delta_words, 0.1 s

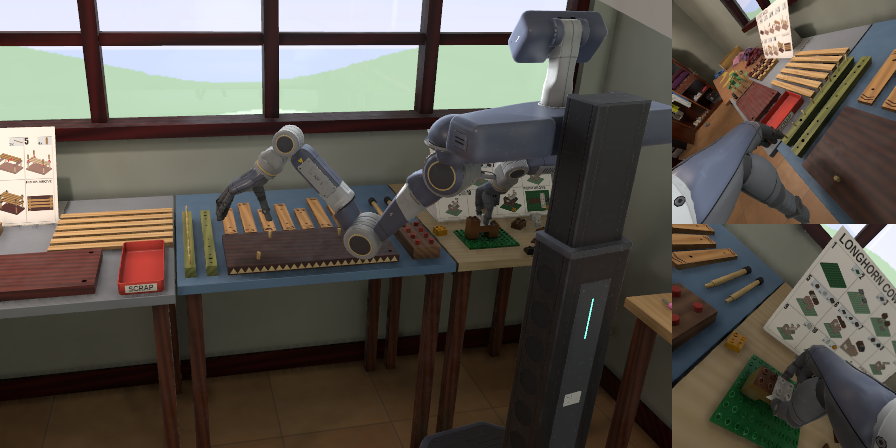R 460 734 1791, 1 100 0, -21 0 98, 15, tips 15 27 124, 15 67 125, 7 46 63, -10 42 56, -22 42 50. L -211 637 1531, 0 100 0, 99 0 -13, 96, tips 15 12 123, 21 -106 124, 4 -106 125, -13 -107 122, -28 -104 102. Base. Camera 804, 1 39 92, 100 -3 0

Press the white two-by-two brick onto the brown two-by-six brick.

R right 1 down 9 near 1 tipaway 0 close 15t502523492i504477492m500500500r500500501l500500500 L away 1 tipaway 0 B500500500
